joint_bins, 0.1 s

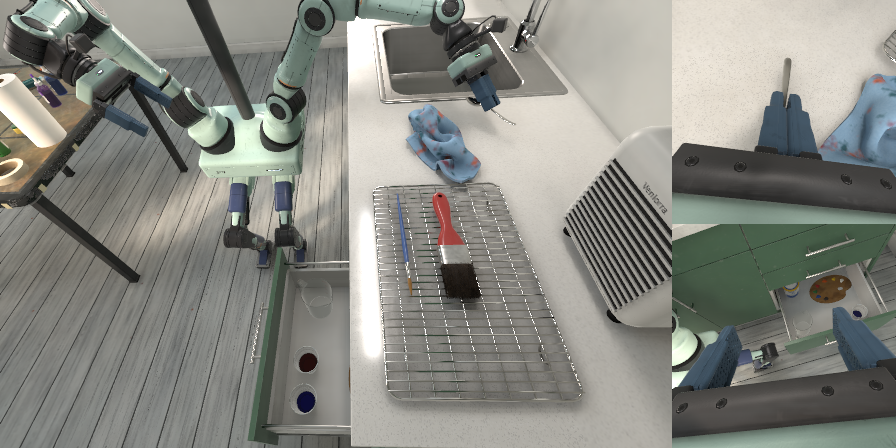R joints -22 -9 3 91 21 72 112, 279 -35 861, 11 74 -66, 99 -14 0, 94. L joints 63 1 -14 76 51 48 118, 192 716 788, 62 47 -63, 60 -80 0, 5. Torso joints 126. Camera 867 396 1222, -61 -7 -79, -2 100 -7

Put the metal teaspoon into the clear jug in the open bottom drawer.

128 128 128 128 128 128 128 255 128 128 128 128 128 128 128 16 128
